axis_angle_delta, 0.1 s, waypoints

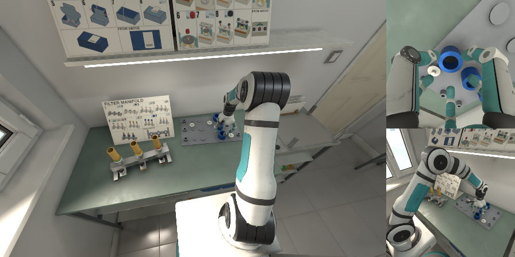R 594 -143 96, 0 0 -100, 98 -19 0, 70, tips 0 -43 147, 41 -14 147, 25 34 147, -25 35 147, -41 -13 147. Base. Camera 20 172 817, 65 -12 -75, -18 -98 0

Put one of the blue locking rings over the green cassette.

position: -0.1 -0.1 -3.4; gripper: 7.0; thumb: 0.0 0.0 0.0; index: 0.0 0.0 0.0; middle: 0.0 0.0 0.0; ring: 0.0 -0.1 0.0; little: 0.0 0.0 0.0
base: 0.0 0.0 0.0
